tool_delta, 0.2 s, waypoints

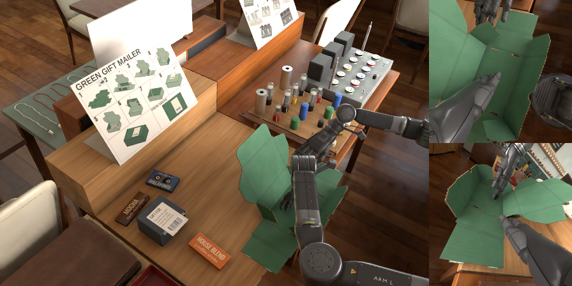R 400 1060 961, -7 100 -4, -81 -8 -57, 29, tips 56 104 74, 25 143 98, 4 153 102, -18 145 97, -39 123 86. L 310 1013 675, 29 76 -58, 21 -64 -74, 30, tips 55 -104 74, 27 -143 97, 4 -154 101, -17 -142 101, -39 -123 85. Base. Camera 1858, 0 70 71, 100 0 0

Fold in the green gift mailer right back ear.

R550528493499499522501i502501498m500500500r500500500l500499500 L498497512490501500499t500500500i500499499m497502503r500497496 B500500500
